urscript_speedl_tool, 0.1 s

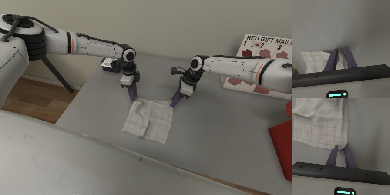R 147 548 350, -25 96 -8, 25 14 96, 25. L -72 549 389, 4 99 -16, 25 14 96, 28. Base. Head 18 55. Camera 575, 0 82 57, 100 0 0

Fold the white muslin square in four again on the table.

speedl(in_tool([0.002, 0.030, 0.001, -0.26, -0.20, -0.03]), a=5) # right
rq_move(196) # right
speedl(in_tool([0.008, 0.054, -0.002, -0.26, 0.07, 0.00]), a=5) # left
rq_move(186) # left
set_base([0.000, 0.000, 0.00])
set_head([0.00, 0.00])
